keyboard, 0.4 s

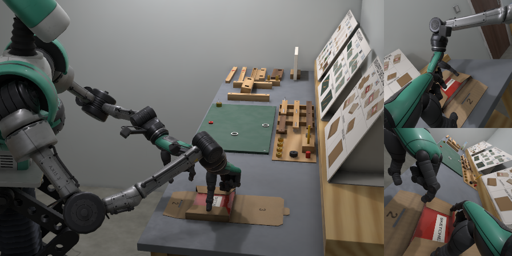R 61 694 1288, 1 100 0, 44 0 90, 73, tips 20 -12 123, 15 107 123, 6 44 74, -10 40 66, -22 39 60. L -45 668 1348, 21 93 -30, -76 35 55, 40, tips 15 -9 116, 15 -85 117, 6 -44 74, -10 -40 66, -21 -39 59. Base. Camera 724, -1 35 94, 100 2 0

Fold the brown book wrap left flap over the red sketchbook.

R> x5 index 1 -1 1 L> a20 f16 s26 i4 e10 l4
